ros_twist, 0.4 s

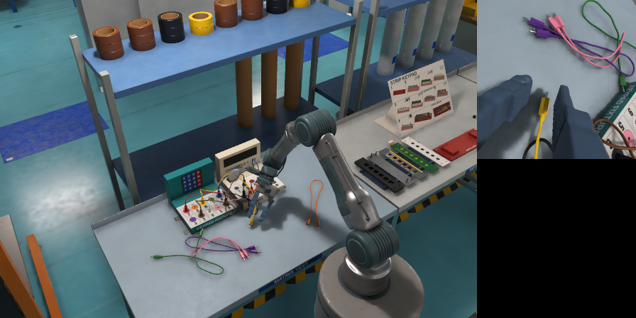R 530 111 55, -23 63 -74, 76 59 27, 32. Base. Camera -483 817 1347, 65 -42 -63, -57 -82 -3

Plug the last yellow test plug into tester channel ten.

twist: {linear: {x: 0.012, y: 0.002, z: -0.078}, angular: {x: 0.01, y: -0.01, z: -0.04}}
gripper: {position: 0.019}
cmd_vel: {linear: {x: 0.000, y: 0.000}, angular: {z: 0.000}}
